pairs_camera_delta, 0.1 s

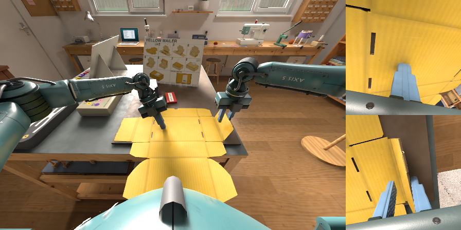R 219 17 491, 0 74 68, 100 0 1, 25. L -45 49 518, 38 84 39, 92 -32 -21, 0. Base. Head 0 42. Camera 408, 0 -75 -67

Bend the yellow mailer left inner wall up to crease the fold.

R: position x=-2 y=+7 z=+8 rotation rx=-0.6 ry=+0.3 rz=-0.3 grip=-12 | L: position x=+0 y=+9 z=+8 rotation rx=-0.2 ry=-0.4 rz=+0.3 | base forward=+0 left=+0 turn_left=+0.0
